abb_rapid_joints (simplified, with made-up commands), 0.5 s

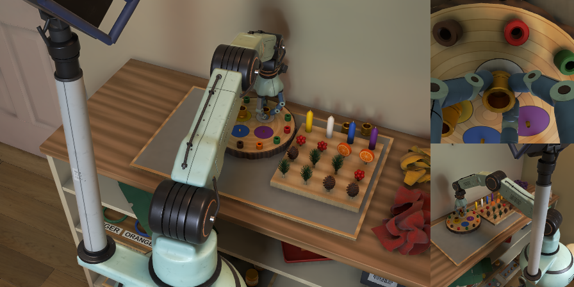R joints -8 58 55 -1 60 139, 653 87 60, 1 0 -100, -66 -75 -1, 22, tips 0 -19 146, 12 8 144, -13 19 145. Torso joints 296. Base. Camera -690 -456 1258, 64 35 -68, 45 -89 -4
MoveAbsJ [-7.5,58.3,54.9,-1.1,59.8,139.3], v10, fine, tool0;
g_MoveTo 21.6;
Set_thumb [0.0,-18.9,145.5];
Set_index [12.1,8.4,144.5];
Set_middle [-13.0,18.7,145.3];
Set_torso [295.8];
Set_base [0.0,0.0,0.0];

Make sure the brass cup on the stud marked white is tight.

MoveAbsJ [-7.8,58.2,55.1,-1.1,59.7,140.0], v10, fine, tool0;
g_MoveTo 10.2;
Set_thumb [0.0,-15.7,144.0];
Set_index [6.3,12.3,142.8];
Set_middle [-10.2,12.4,143.2];
